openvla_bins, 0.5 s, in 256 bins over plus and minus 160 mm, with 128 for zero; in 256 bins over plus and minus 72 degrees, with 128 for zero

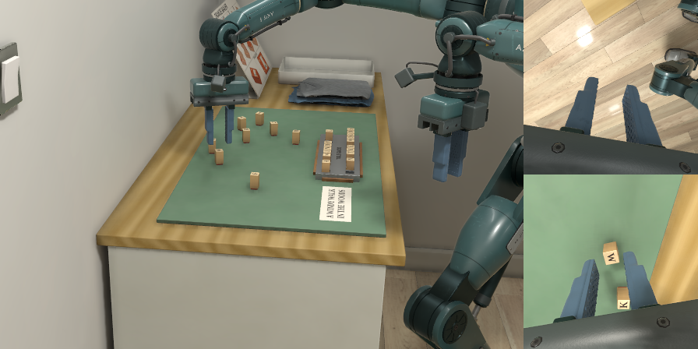R -87 -76 1555, -2 94 35, -97 7 -25, 27. L 285 -6 1166, -2 93 36, 76 -22 61, 27. Base. Camera 562, 2 -93 -36

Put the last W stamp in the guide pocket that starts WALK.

127 141 133 128 129 128 62 128 128 128 128 128 128 62 128 128 128
